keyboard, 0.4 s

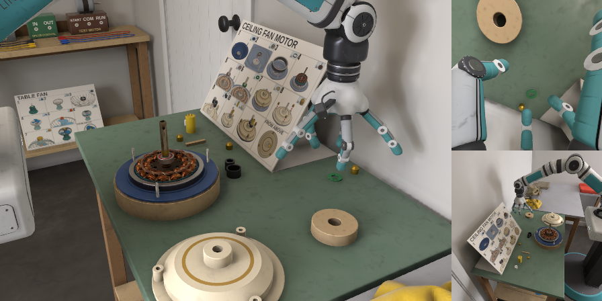R 209 400 768, -1 100 0, -6 0 100, 78, tips 0 -54 147, 113 -36 129, 25 35 145, -25 35 144, -112 -36 129. Base. Camera 511, -1 46 89, 100 1 0

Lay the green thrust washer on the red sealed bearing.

> d20 f48 w62 e6 x25 thumb 0 14 -9 middle -5 -5 -8 ring 4 -6 -7
